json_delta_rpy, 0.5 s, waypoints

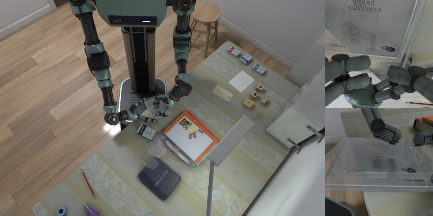R 377 75 18, -39 87 -28, 90 43 7, 126, tips 0 -80 144, 12 92 137, -12 73 146. L 394 121 40, 15 -56 -81, 93 36 -8, 18, tips 0 18 129, 12 -17 130, -12 -17 130. Camera 1002 113 1242, -46 3 -89, 0 100 3

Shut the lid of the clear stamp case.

{"right": {"position": {"x": -0.3, "y": 0.3, "z": 0.1}, "thumb": {"thumb_x": 0.0, "thumb_y": 1.0, "thumb_z": 0.5}, "index": {"index_x": 0.0, "index_y": -5.0, "index_z": 2.0}, "middle": {"middle_x": 0.0, "middle_y": -2.4, "middle_z": 0.8}}, "left": {"position": {"x": 0.3, "y": -1.0, "z": -8.9}, "rotation": {"roll": 0.2, "pitch": -0.2, "yaw": 0.2}, "thumb": {"thumb_x": 0.0, "thumb_y": 0.7, "thumb_z": 0.9}, "index": {"index_x": 0.0, "index_y": -0.1, "index_z": -0.1}, "middle": {"middle_x": 0.0, "middle_y": 0.7, "middle_z": 0.0}}}
